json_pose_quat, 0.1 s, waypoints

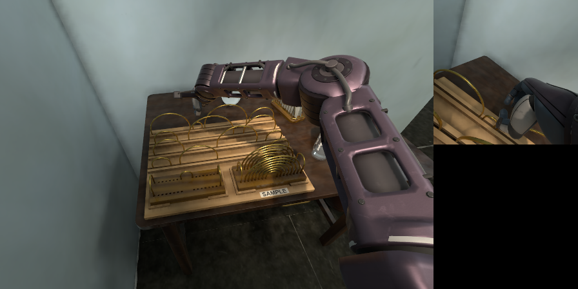R 677 -60 839, 8 13 -99, 100 -2 8, 4, tips 15 27 90, 15 52 92, 5 37 62, -8 33 56, -18 33 50. Base. Head -12 46. Camera 131 -18 1244, 68 -14 -72, -20 -98 0
{"arm": {"position": [0.677, -0.060, 0.839], "rotation": [0.017, -0.709, -0.701, -0.072], "gripper": 0.004, "thumb": [0.015, 0.027, 0.090], "index": [0.015, 0.052, 0.092], "middle": [0.005, 0.037, 0.062], "ring": [-0.008, 0.033, 0.056], "little": [-0.018, 0.033, 0.050]}, "base": [0.000, 0.000, 0.000], "head": [-0.203, 0.797]}

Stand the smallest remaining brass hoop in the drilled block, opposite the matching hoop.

{"arm": {"position": [0.676, -0.060, 0.808], "rotation": [0.015, -0.710, -0.701, -0.074], "index": [0.015, 0.051, 0.092], "ring": [-0.008, 0.034, 0.056], "little": [-0.018, 0.034, 0.049]}, "base": [0.000, 0.000, -0.001], "head": [-0.201, 0.796]}
